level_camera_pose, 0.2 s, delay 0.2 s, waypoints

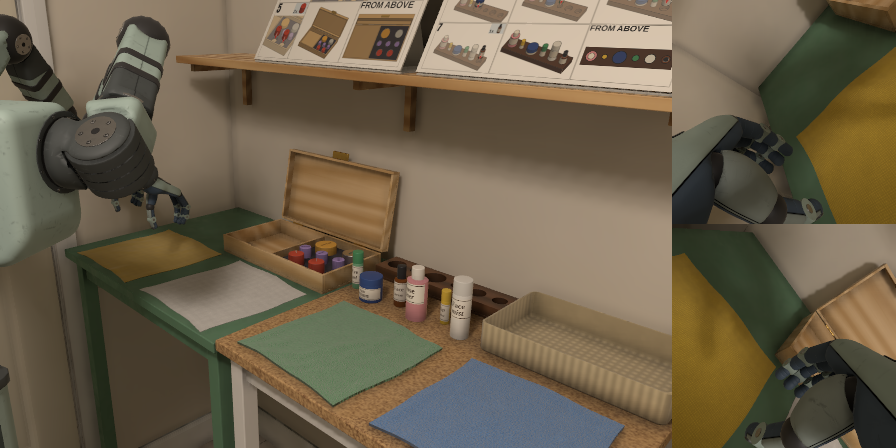R -385 440 1329, 0 100 0, 68 0 73, 46, tips 13 10 104, 18 69 105, 3 69 105, -10 69 102. L -516 442 1467, 0 100 0, -60 0 -80, 46, tips 13 -10 105, 17 -69 105, 3 -69 105, -10 -69 102. Base. Camera 1339, 0 32 95, 100 -1 0
R404610582500600500568500573046t500500500i500500500m500500500r500500500 L371610617500600500440500420046t500500500i500500500m500500500r500500500 B500500500

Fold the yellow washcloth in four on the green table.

R404615582500600500567500574047t500499500i500501500m500501500 L371616617500600501440501420046t500499500r500499500 B500500501
